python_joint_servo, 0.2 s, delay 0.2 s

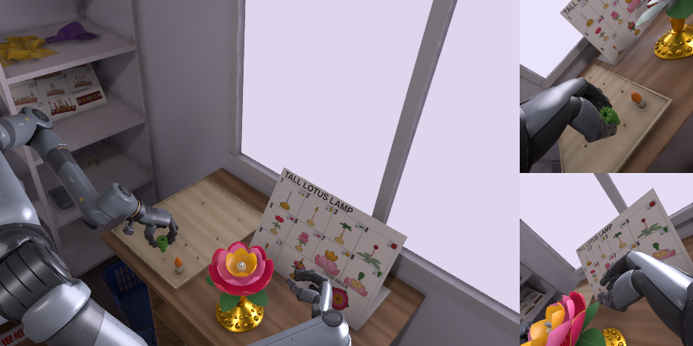R joints 20 36 11 65 108 -76 -2, 604 -316 186, -10 96 -24, 99 10 0, 12, tips 17 32 123, 25 61 124, 6 61 124, -13 40 67. L joints 45 61 -89 128 7 -66 91, 441 85 92, 0 0 -100, -99 17 0, 27, tips 16 -24 124, 25 -68 125, 6 -67 124, -13 -40 59. Torso joints 760. Base. Camera 66 -761 1034, 53 60 -60, 77 -64 5
right.servo_j([0.345, 0.634, 0.184, 1.138, 1.884, -1.326, -0.030])
right.gripper.move(0.012)
right.move_thumb(0.017, 0.032, 0.123)
right.move_index(0.025, 0.061, 0.124)
right.move_middle(0.006, 0.061, 0.124)
right.move_ring(-0.013, 0.040, 0.067)
left.servo_j([0.778, 1.058, -1.552, 2.241, 0.116, -1.145, 1.595])
left.gripper.move(0.027)
left.move_thumb(0.016, -0.024, 0.124)
left.move_index(0.025, -0.068, 0.125)
left.move_middle(0.006, -0.067, 0.124)
left.move_ring(-0.013, -0.040, 0.059)
torso.move(0.760)
base.move(0.000, 0.000, 0.000)

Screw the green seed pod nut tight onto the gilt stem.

right.move_index(0.024, 0.061, 0.125)
right.move_middle(0.006, 0.061, 0.125)
right.move_ring(-0.013, 0.040, 0.066)
left.servo_j([0.822, 1.094, -1.536, 2.305, 0.176, -1.178, 1.584])
left.gripper.move(0.012)
left.move_thumb(0.019, -0.038, 0.120)
left.move_index(0.024, -0.061, 0.124)
left.move_middle(0.006, -0.062, 0.122)
left.move_ring(-0.013, -0.041, 0.058)
